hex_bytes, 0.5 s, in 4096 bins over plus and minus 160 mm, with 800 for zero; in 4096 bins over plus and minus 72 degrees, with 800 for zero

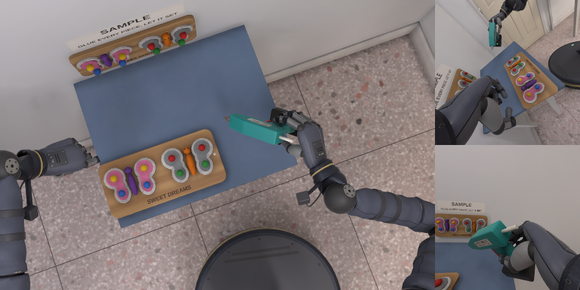R 142 1231 219, -65 62 45, 6 -54 84, 22, tips 15 26 125, 21 64 125, 5 63 125, -12 61 122, -28 60 109. L -331 1232 123, 0 100 0, -94 0 -34, 12, tips 17 -28 106, 17 -66 108, 6 -43 74, -10 -41 66, -22 -39 60. Base. Camera 2164, 0 99 14, 100 0 0

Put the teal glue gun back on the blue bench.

7D67117EE633866ACAED8800800800800800800800800800800800800800800800800800800800800800E0B800800800800800800800800800800800800800800800800800800
